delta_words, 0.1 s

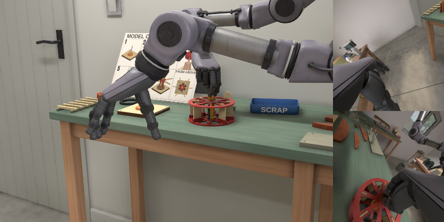R 136 276 1281, 0 100 0, 29 0 -96, 7, tips 16 38 123, 22 60 124, 5 61 125, -12 43 56, -28 40 51. L -84 243 768, 0 100 0, 96 0 -28, 96, tips 15 12 123, 26 -105 124, 5 -106 125, -16 -106 122, -40 -102 103. Base. Camera 1190, -1 25 97, 100 3 0

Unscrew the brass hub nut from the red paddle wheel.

R right 2 up 8 away 1 cw 14 close 5t501504499i500500500m500498499r500500500l500499501 L right 1
